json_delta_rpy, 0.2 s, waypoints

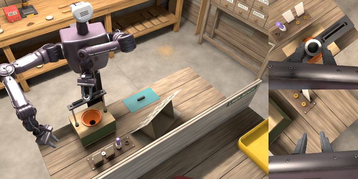R 553 -332 1003, 18 38 -91, 90 -43 0, 30. L 329 -83 1093, 48 -24 -84, -45 -89 -1, 39. Base. Camera 1387 -117 2231, -65 22 -73, 33 94 -1

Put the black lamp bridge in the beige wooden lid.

{"right": {"position": {"x": 0.0, "y": 0.3, "z": 0.1}, "rotation": {"roll": -0.7, "pitch": -0.2, "yaw": -0.3}}, "left": {"position": {"x": -0.6, "y": 0.1, "z": -6.7}, "rotation": {"roll": 0.0, "pitch": -0.1, "yaw": 0.0}, "grip": 0.00}, "base": {"forward": 0.2, "left": -0.5, "turn_left": 0.0}}
